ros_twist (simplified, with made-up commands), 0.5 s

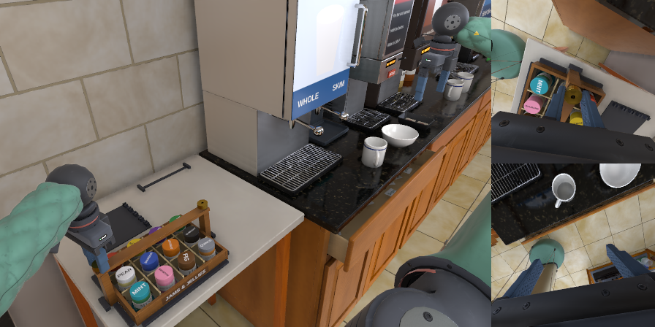R 508 -537 330, 0 0 -100, 0 -100 0, 110. L 631 473 131, 0 0 -100, 93 36 0, 27. Base. Camera 6 503 717, 70 -48 -53, -58 -82 -2

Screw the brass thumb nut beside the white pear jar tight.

right_twist: {linear: {x: 0.000, y: 0.000, z: 0.000}, angular: {x: 0.00, y: 0.00, z: 0.00}}
right_gripper: {position: 0.110}
left_twist: {linear: {x: 0.000, y: 0.000, z: 0.000}, angular: {x: 0.00, y: 0.00, z: -1.24}}
left_gripper: {position: 0.000}
cmd_vel: {linear: {x: 0.000, y: 0.000}, angular: {z: 0.000}}
